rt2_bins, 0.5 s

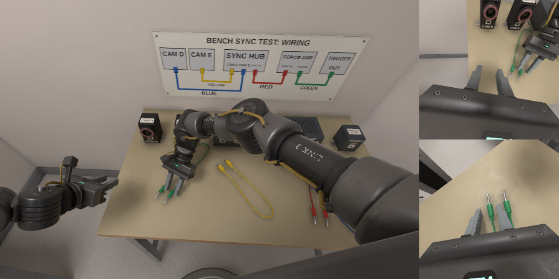R 474 55 29, -49 43 -75, 66 75 0, 32. L 484 234 150, 61 -35 -71, -50 -86 0, 32. Base. Camera 125 -14 727, 62 -13 -78, -20 -98 0

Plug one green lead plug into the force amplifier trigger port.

0 127 129 123 128 129 129 180 128 128 128 128 128 128 180 128 128 128
